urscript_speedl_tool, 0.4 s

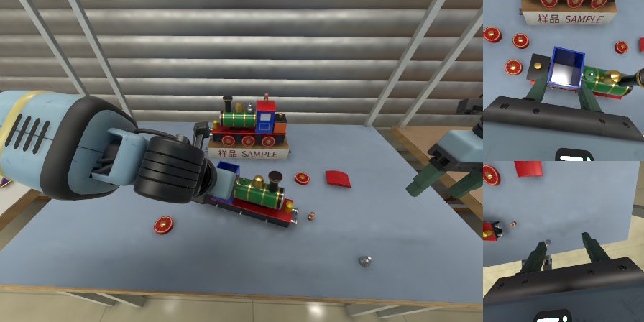R 375 268 203, -1 100 0, 100 1 -4, 70. L -50 326 270, 19 80 57, 94 1 -33, 55. Base. Camera 447, 0 69 73, 100 0 0

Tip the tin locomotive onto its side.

speedl(in_tool([0.000, 0.000, 0.000, 0.00, 0.00, 0.00]), a=5) # right
rq_move(92) # right
speedl(in_tool([0.029, 0.012, -0.028, 0.25, -0.48, -0.42]), a=5) # left
rq_move(151) # left
set_base([0.000, 0.000, 0.000])
